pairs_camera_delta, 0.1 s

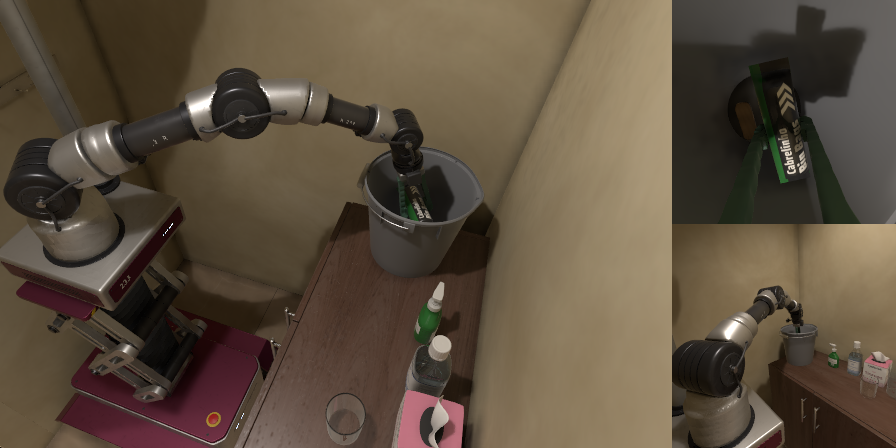R 209 -40 1096, 25 60 76, 95 -31 -7, 48. Camera 955, 3 -66 -75

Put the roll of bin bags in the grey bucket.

position x=+1 y=+33 z=+38 rotation rx=+0.1 ry=+0.2 rz=-0.2 grip=-11
